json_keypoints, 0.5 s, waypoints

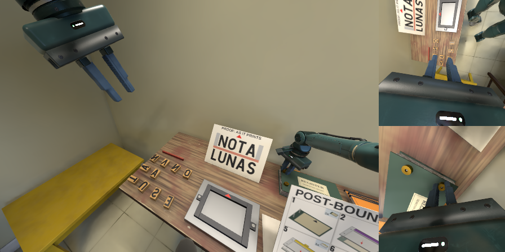R 534 -504 51, 0 1 -100, 98 22 1, 16. L 379 133 513, 16 -33 -93, -75 57 -33, 24. Base. Camera 119 -2 591, 84 -2 -54, -2 -100 0
{"right": {"points": [533.2, -505.1, 170.6, 516.3, -508.1, 50.5, 551.3, -500.4, 50.7]}, "left": {"points": [359.5, 172.1, 624.7, 362.4, 145.3, 505.8, 395.3, 120.5, 520.1]}, "base": [0.0, 0.0, 0.000]}

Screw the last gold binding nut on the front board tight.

{"right": {"points": [533.4, -505.1, 169.6, 508.2, -509.6, 49.7, 557.8, -498.9, 49.6]}, "left": {"points": [359.5, 172.1, 624.8, 362.4, 145.3, 505.8, 395.3, 120.5, 520.2]}, "base": [0.0, -0.1, 0.000]}
